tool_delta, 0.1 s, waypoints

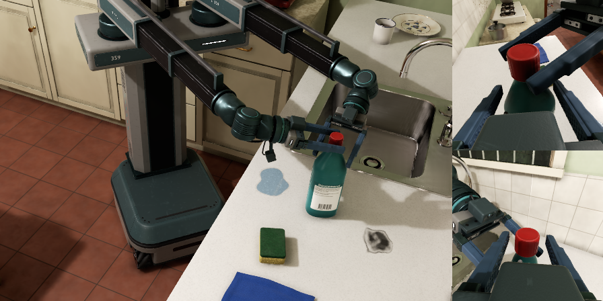R 311 810 1018, 98 21 3, 3 0 -100, 57. L 309 863 1018, -44 43 -79, -88 0 48, 79. Camera 1971, 2 64 77, 100 -4 0

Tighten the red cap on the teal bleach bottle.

R500500500500499500460 L500500500500499499460
